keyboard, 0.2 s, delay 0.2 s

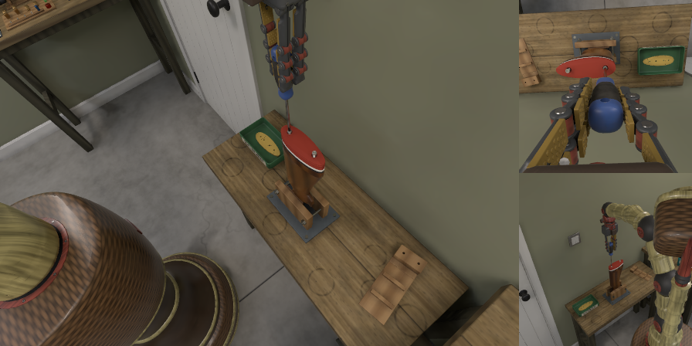R -4 316 380, 1 100 0, -58 1 82, 30. Base. Camera 813, -12 86 51, 99 13 0

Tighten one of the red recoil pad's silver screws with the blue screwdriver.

> a1 s1 q24 x30
